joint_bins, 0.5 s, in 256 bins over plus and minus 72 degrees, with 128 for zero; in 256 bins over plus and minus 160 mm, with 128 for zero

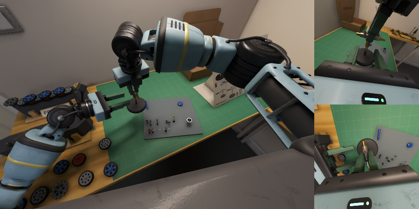R joints 114 12 -85 86 -98 88 -128, 538 9 1006, 18 7 -98, 37 -93 0, 13. L joints 50 31 -31 109 -96 44 -38, 524 53 979, 37 -90 -21, -93 -38 0, 44. Torso joints 437. Base. Head -11 50. Camera 172 -15 1344, 62 -13 -77, -20 -98 0

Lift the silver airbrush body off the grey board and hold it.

128 128 128 128 128 128 128 0 133 120 122 122 120 127 132 102 128 128 128 128 128 128
